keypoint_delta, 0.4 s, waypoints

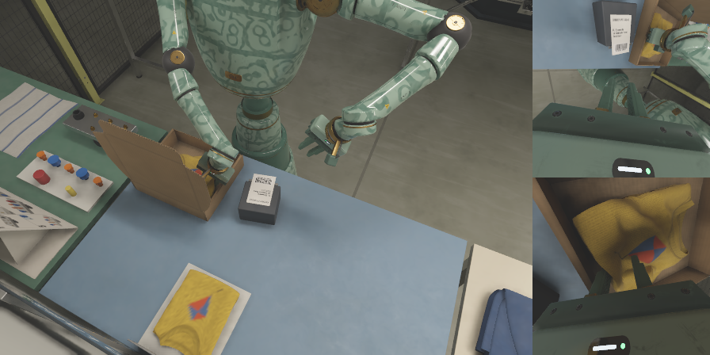R -218 1010 676, -34 92 17, -83 -38 41, 35. L 94 786 626, -51 82 26, -74 -57 37, 22. Base. Camera 1060, -2 83 56, 100 3 0

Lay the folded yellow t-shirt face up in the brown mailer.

R522448489 L500500500 B500500500
